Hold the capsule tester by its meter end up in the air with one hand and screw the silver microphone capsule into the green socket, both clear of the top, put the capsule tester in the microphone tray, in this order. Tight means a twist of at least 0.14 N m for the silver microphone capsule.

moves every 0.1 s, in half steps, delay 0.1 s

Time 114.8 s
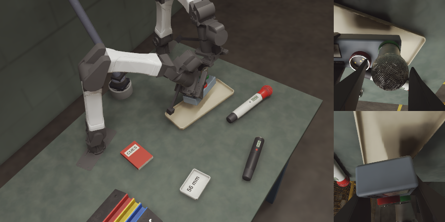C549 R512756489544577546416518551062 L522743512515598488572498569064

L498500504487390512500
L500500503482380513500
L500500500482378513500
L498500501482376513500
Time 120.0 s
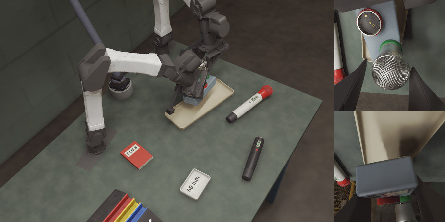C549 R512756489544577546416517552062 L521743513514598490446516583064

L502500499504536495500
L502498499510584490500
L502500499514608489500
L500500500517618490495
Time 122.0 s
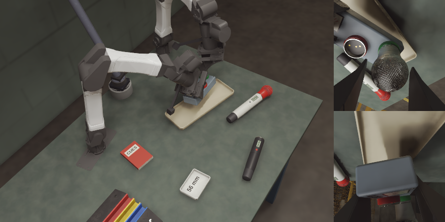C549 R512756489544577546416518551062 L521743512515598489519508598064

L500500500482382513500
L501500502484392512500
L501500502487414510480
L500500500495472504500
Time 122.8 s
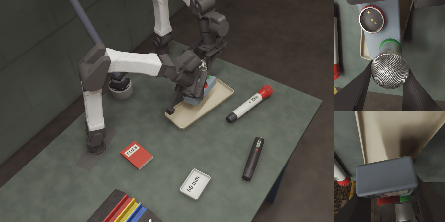C549 R512756489545577546416518552062 L522743513515598490461515591047

L497502500519624488500
L494502502519624488500
L494502505522622489500
L495502506520612490500
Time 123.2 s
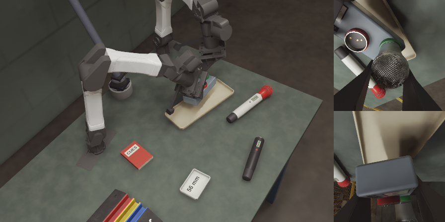C549 R512756489544577546416517552062 L522743512516598487539505592047

L493502508518588494517
L493502510510528500500
L494502509499464506500
L495502504490416510500
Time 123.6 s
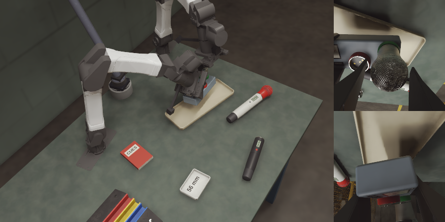C549 R512756489544577546416517552062 L522743512515598488574497567064

L500500503485390514500
L501500502482380513500
L500500500482378513500
L502500499482376513500
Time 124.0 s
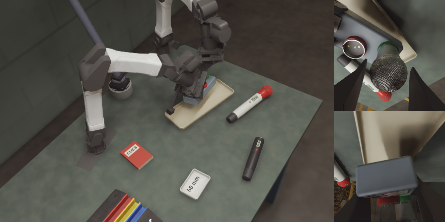C549 R512756489544577546416517552062 L521743513514598489511509599064

L502500499482378513500
L502500499484388512500
L500500500487410510479
L500500500494472502500
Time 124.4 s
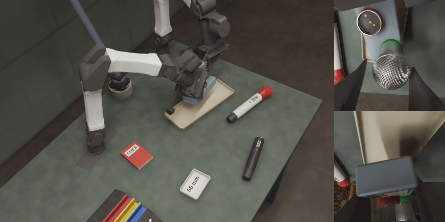C549 R512756489544577546416517552062 L522743513514598490446516583064

L502498499504536495500
L500498497510586490500
L500498497514612489500
L499500498517622490495
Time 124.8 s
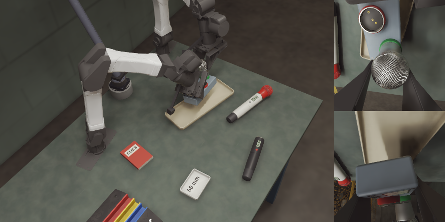C549 R512756489545577546416518552062 L522743513515598490453516587047

L496500501519622488500
L494502502520622490500
L494502505522622489500
L492502506521612492500
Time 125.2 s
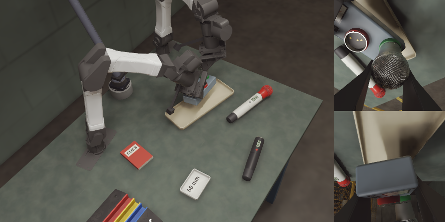C549 R512756489544577546416517552062 L522743512516598488539505592047

L493502508520594493500
L492502509513558498500
L493502510510528500500
hold
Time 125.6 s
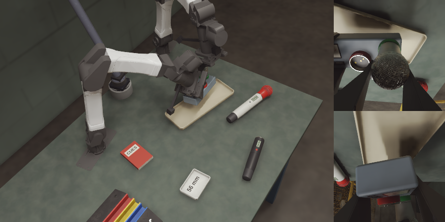C549 R512756489544577546416517551062 L522743511516598487579496561047

hold
L493502510499468506517
L493504510496434511500
L493502508490404513500
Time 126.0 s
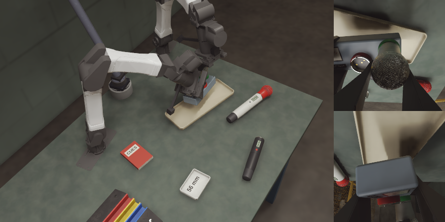C549 R512756489544577546416518551062 L522743511515598487578496563053

L496500505485388514500
L497500502484378515500
L500500500482376513500
L500500500482376513500
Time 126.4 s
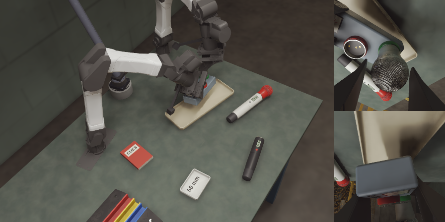C549 R512756489544577546416518551062 L521743512514598489521508598064

L500500500482380513500
L499500498482390513500
L502500499486410508480
L500500500497472502500
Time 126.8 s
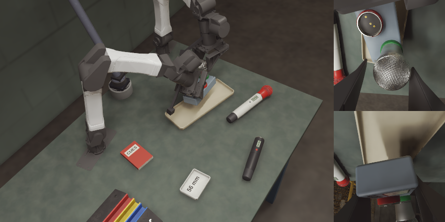C549 R512756489544577546416518551062 L521744512514598490446516583064

L501500502505536496500
L502498499510586490500
L500498497514610489500
L500500500518620487495
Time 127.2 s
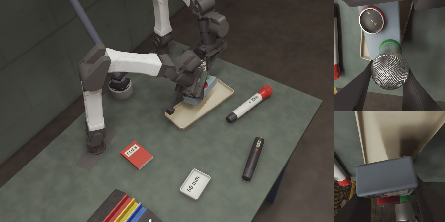C549 R512756489545577546416518552062 L521743512515598489462516591047

L497500500519624488500
L496502501519624488500
L494502502520622490500
L494502505518610491500
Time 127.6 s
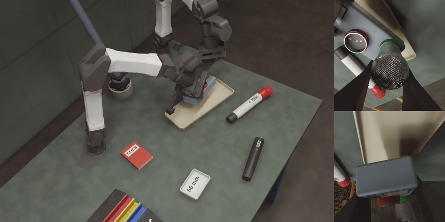C549 R512756489544577546416517552062 L522743512516598488539505592047

L494502505518594494500
L493502508515560496500
L493502508510528500500
hold
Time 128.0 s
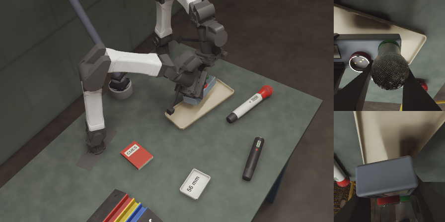C549 R512756489544577546416518551062 L522743511515598488580495560047

hold
L494502509499468506517
L494504509494436509500
L493502508490404513500
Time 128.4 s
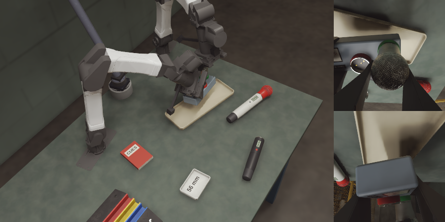C549 R512756489544577546416518551062 L522743512515598488574497568060

L495500506485390514500
L496500505484378515500
L498500501481376514500
L500500500482376513500
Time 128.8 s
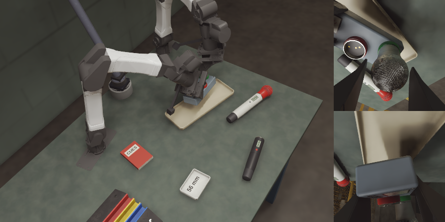C549 R512756489544577546416518551062 L521744512514598490511509599064

L500500500482380513500
L500500500484390512500
L502500499487414510480
L502500499495472504500
